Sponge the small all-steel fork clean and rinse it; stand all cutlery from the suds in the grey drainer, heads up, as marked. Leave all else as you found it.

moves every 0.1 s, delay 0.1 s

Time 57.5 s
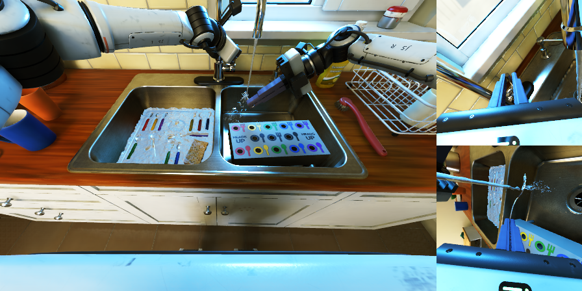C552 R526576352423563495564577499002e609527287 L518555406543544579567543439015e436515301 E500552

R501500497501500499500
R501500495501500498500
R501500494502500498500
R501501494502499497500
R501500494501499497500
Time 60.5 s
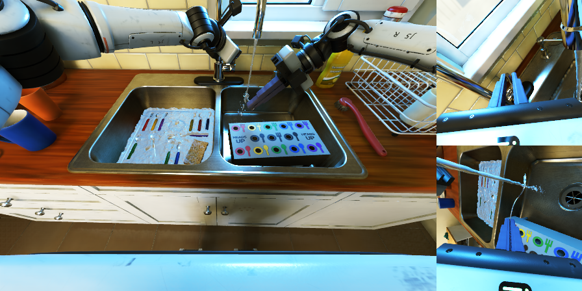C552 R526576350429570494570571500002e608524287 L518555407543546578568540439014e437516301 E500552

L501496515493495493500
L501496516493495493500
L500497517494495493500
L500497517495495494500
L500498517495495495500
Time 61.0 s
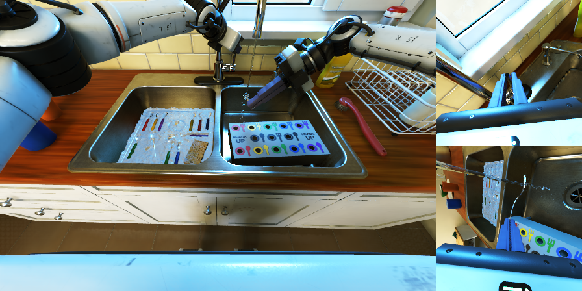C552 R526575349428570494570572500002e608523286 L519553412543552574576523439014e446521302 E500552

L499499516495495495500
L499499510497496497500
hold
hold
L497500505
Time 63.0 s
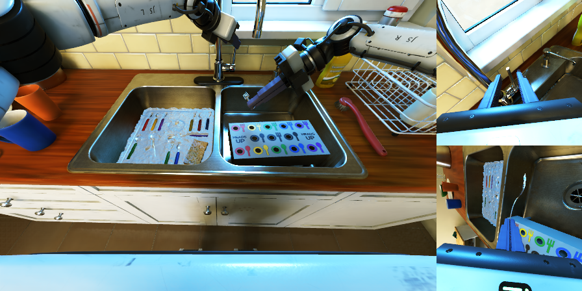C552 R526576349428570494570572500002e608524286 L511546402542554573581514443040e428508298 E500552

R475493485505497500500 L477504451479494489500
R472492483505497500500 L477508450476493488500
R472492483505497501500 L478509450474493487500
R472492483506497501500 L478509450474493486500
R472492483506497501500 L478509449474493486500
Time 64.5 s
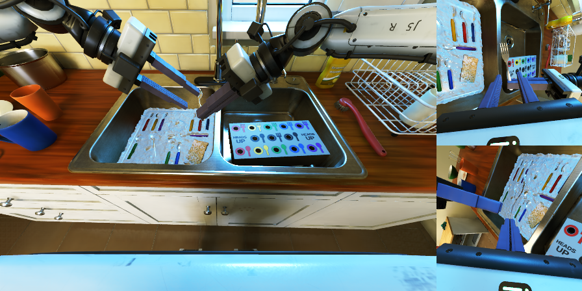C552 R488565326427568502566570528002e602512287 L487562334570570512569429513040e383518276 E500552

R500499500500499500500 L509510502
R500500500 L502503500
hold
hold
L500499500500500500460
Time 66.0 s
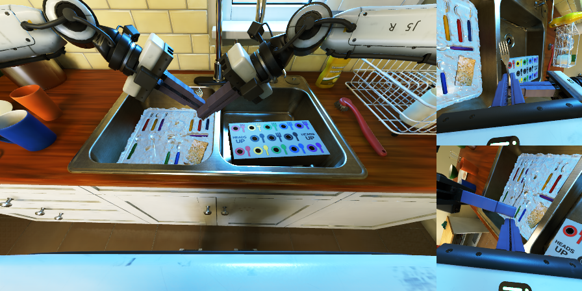C552 R488565326427568502566570528002e602512287 L489564334570571512569429513007e385519278 E500552

hold
hold
hold
hold
hold
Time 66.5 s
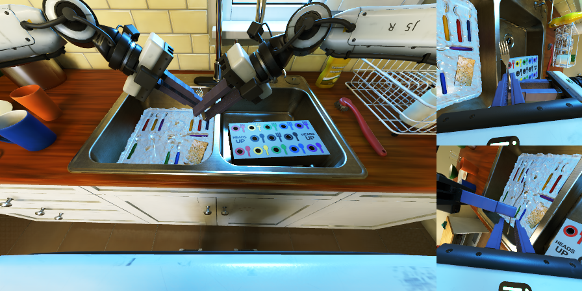C552 R488565326427568502566570528027e602512288 L489564334570570512569429512007e385519278 E500552

R505495501499500500500
R519481503498500499500
R532468506495500499500 L500500500504503501500
R535464512492500498500e507492491 L501499499515514503500
R534464515489500497500e497489497 L502498498524525505500e500503501
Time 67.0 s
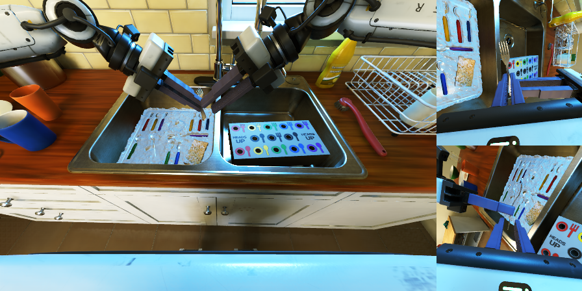C552 R498555328428569498567570524027e606510284 L489564334570571513571429505007e384519278 E500552

R532463516488500497500e491490503 L502498498527528505500
R528467514490500498500e489491505 L503497498528528505500
R516482508494500498500 L502498497528529505500
R504495502498500499500 L502497497528529505500
L502497498528528505500
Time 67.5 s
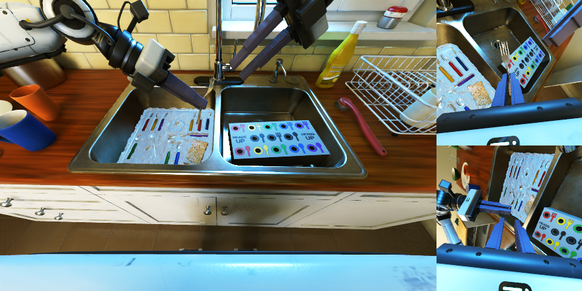C552 R511540335431571487570571513027e603507285 L491562333570571513559453435007e385522279 E500552

L503497497528528505500
L503498497528529505500
R496504500 L502498498524525504500
R484516498 L501499499513514502500
R474527495
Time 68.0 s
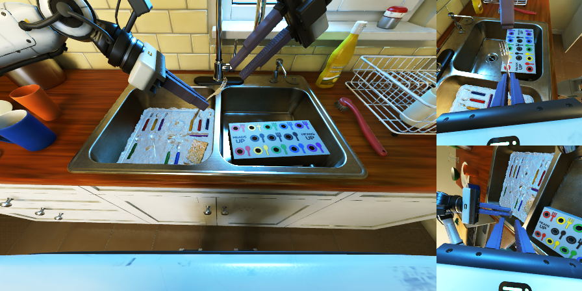C552 R509542335430571488569571513027e602508286 L492561332570570513519499402007e385526280 E500552

R470531494
R474527496 L500500500500500500500
R486515498
R497504499
hold
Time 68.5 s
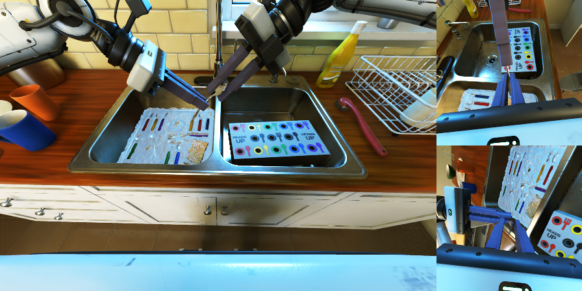C552 R497554332431571487570571513027e599511289 L492561332570571512518500402007e385526280 E500552

hold
R500499500500500500474
hold
R500500500
hold
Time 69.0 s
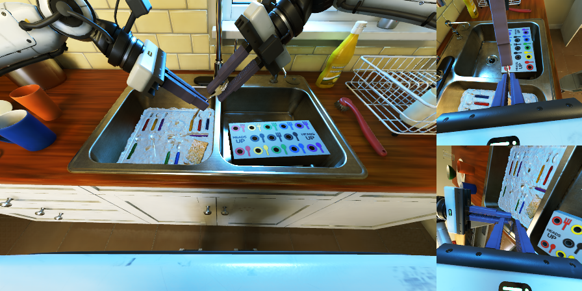C552 R497554332430571487570571513027e599511289 L492561332570571512518500402007e385526280 E500552

hold
hold
hold
hold
hold
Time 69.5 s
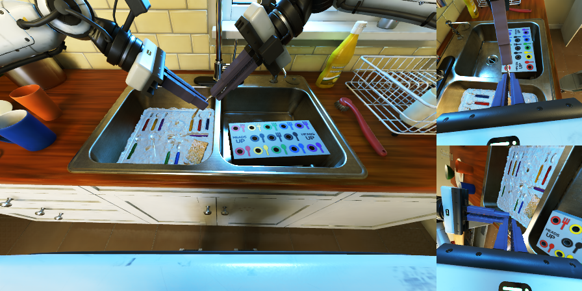C552 R498554333431572488570570513008e599511289 L492561332570571513518500402007e385525279 E500552

hold
hold
hold
hold
L501502500500500500533
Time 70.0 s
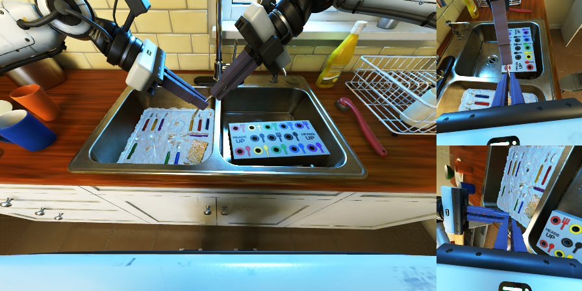C552 R498554333431572488571570513008e599511289 L492561332570571513518500402007e385525279 E500552

hold
hold
hold
hold
hold
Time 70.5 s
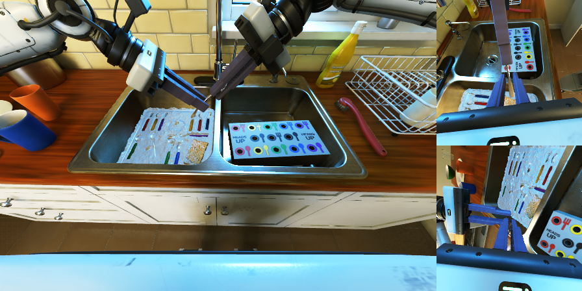C552 R497554332431571487570571513008e599511289 L492561332570571513518500402040e385526280 E500552

R502500500500500499500 L499500500500500501500
R516501499500502493500e503488493 L489500503500501505500
R532502497501504486500e506479487 L479501508499503510500
R539502496502505483500e507478485 L483516514499504515500e516488513
R541503496501505482500e504479486 L493536520499505519500e528490523
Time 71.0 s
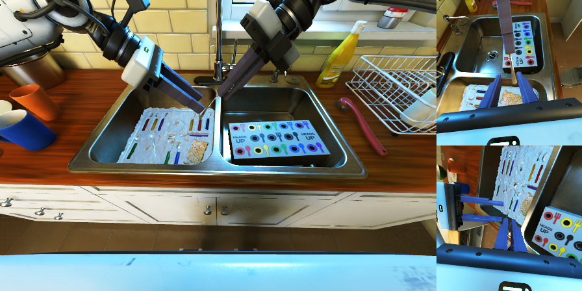C552 R507554332440580491579560510008e601504285 L486562334562578510515501401040e388522282 E500552

R542503497501504481500 L497545523498505521500
R541502497501504481500 L497545524498504521500
R540501495501505482500 L497544524499504521500
R541501495501505482500e500484489 L497544523500505521500
R542502496501505481500e498484489 L497543523500505520500
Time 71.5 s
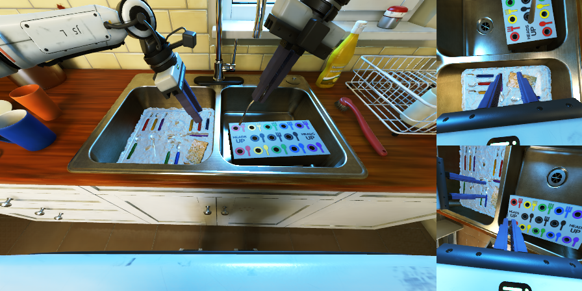C552 R530556329471596498596529503008e603495277 L484586347528596502505501400040e411522297 E500552

R540504496501504482500e498487491 L497543523499504519500
R530514497501503486500 L498545518500503516500
R519524498500502491500 L499545512501503511500
R509519499500501496500 L499529507
L499510503501500501500
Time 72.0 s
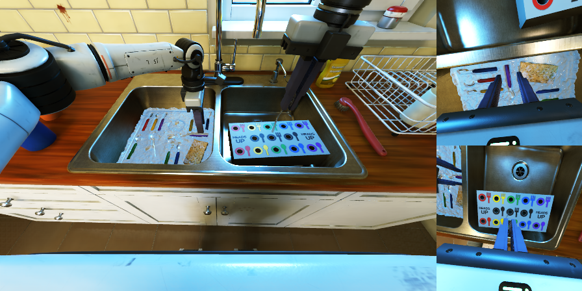C552 R546563328496600500600504497007e603493275 L483610356500600499497499400040e431530303 E500552

hold
hold
R499503499 L500506500500500500483
R498507498 L500512499
R498511499 L500514499
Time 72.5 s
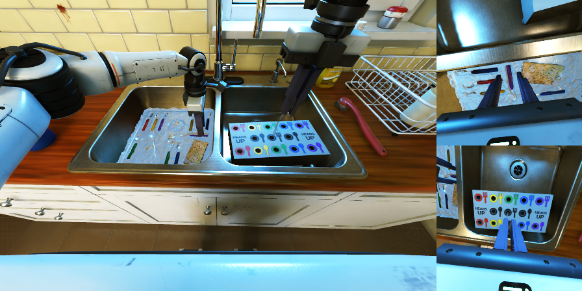C552 R546565327496600500600504497007e604493276 L483614356500600500497500400040e432532303 E500552

R499514500 L500512500
R500522500 L500511500
R501529499e501507505 L500510500
R500532499 L500508500
R499531499 L500507500
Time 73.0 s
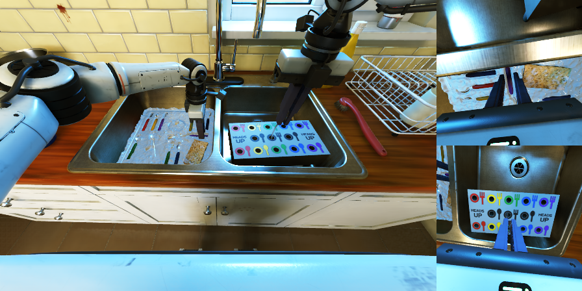C552 R546578327496600501600504497007e604497278 L483620356500600500498500400023e432535303 E500552

R500527499 L500508500
R500520499 L500508500
R500510499
hold
R500500499
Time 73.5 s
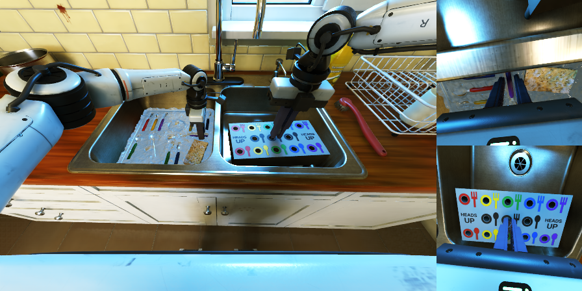C552 R546587327496600501600504497007e605501280 L483623356500600500498500400023e432537303 E500552

hold
R500500499499500500519 L500500500500500500477
hold
hold
hold
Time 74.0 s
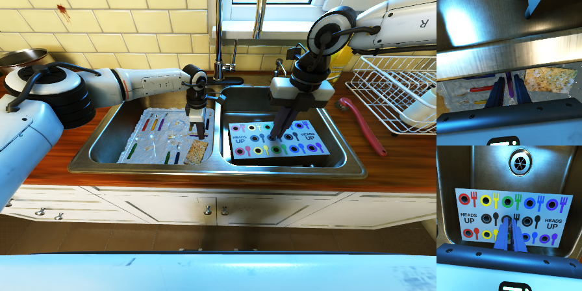C552 R546587327496600500600504497025e605501280 L483622356500600500498500400013e433537303 E500552

hold
hold
R500498500 L500497500500499500500
R500490500 L498481500500497501500
R501482501 L495463499500493502500
